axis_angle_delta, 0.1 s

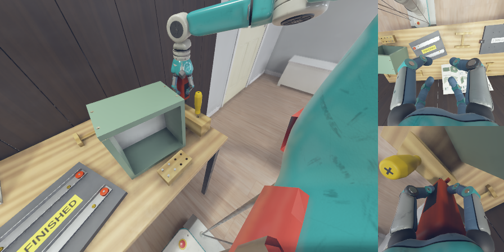R 494 -394 176, 1 -1 -100, 100 3 1, 35, tips 0 -25 122, 24 0 122, 0 23 123, -24 0 123. L 342 291 521, -1 0 -100, -66 75 1, 48, tips 0 31 123, 31 0 123, 0 -30 123, -30 0 123. Base. Head -46 46. Camera 133 -58 461, 48 -50 -72, -72 -70 0

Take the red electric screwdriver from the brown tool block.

right position: 0.0 0.0 3.2; rotation: 0.69 -0.26 -0.68 0.1; gripper: 2.0; thumb: 0.0 3.6 -2.5; index: -4.5 0.0 -3.9; middle: 0.0 -4.6 -4.1; ring: 4.7 0.0 -4.1
left position: 0.0 0.0 0.0; gripper: 4.8; thumb: 0.0 0.1 0.0; index: 0.0 0.0 0.0; middle: 0.0 -0.1 0.0; ring: -0.1 0.0 0.0
base: 0.0 0.0 0.0
head: 0.1 0.0
